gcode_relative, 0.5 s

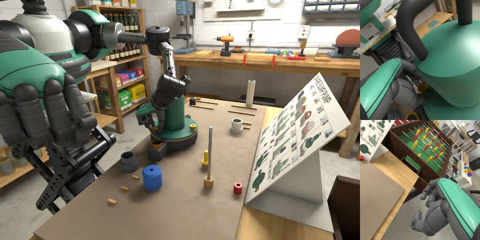R 535 -359 1125, 0 1 -100, 100 7 0, 14, tips 18 26 107, 17 68 108, 7 43 74, -10 41 66, -22 39 60. L 391 72 912, -5 16 -99, 98 -20 -8, 18, tips 16 -27 125, 24 -61 125, 6 -60 126, -10 -40 66, -21 -39 59. Base. Camera 753 -484 1254, -38 82 -43, 91 41 -3

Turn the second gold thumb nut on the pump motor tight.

T1 G91 G1 X0.0 Y0.0 Z0.0 A0.0 B0.0 C0.0 S14.3
T2 G91 G1 X0.1 Y0.6 Z0.3 A0.8 B0.1 C-55.8 S0.0
T2 M100 (thumb) 0.2 -17.3 -8.7
T2 M100 (index) -2.5 10.5 -4.4
T2 M100 (middle) -0.2 6.6 -4.6
T2 M100 (ring) 0.1 0.1 -4.8
T2 M100 (little) 0.7 -1.2 -4.1
